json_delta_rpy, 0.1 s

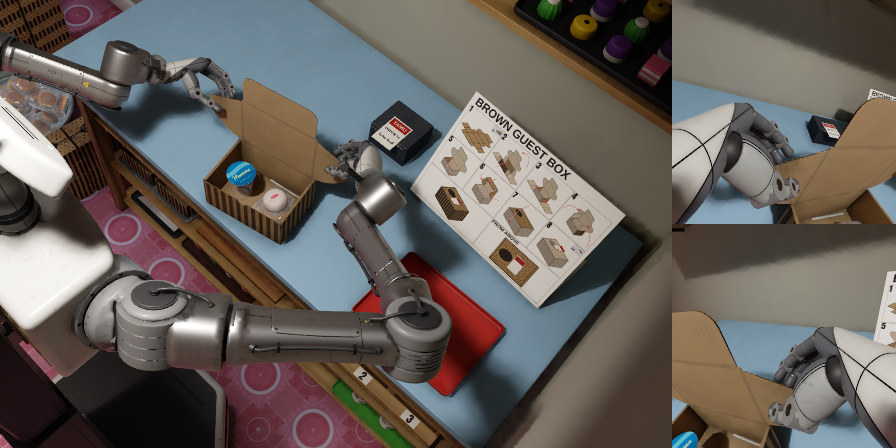R 654 -111 1002, -13 70 -70, 98 19 1, 28, tips 15 28 134, 25 73 135, 7 73 136, -12 74 131. L 596 184 1002, 16 -78 -60, -98 -19 0, 27, tips 15 -29 134, 25 -72 135, 6 -73 135, -11 -73 131. Base. Camera -54 -621 2213, 42 29 -86, 67 -74 8

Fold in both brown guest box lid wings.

{"right": {"grip": 0.26, "thumb": {"thumb_x": 0.3, "thumb_y": 1.3, "thumb_z": 0.1}, "middle": {"middle_x": 0.0, "middle_y": -2.0, "middle_z": 0.0}, "ring": {"ring_x": 0.0, "ring_y": -1.5, "ring_z": 0.0}}, "left": {"grip": 0.25, "thumb": {"thumb_x": 0.6, "thumb_y": -1.6, "thumb_z": 0.0}, "index": {"index_x": 0.4, "index_y": 2.0, "index_z": 0.1}, "middle": {"middle_x": 0.0, "middle_y": 1.4, "middle_z": 0.1}, "ring": {"ring_x": -0.5, "ring_y": 2.0, "ring_z": 0.0}}}
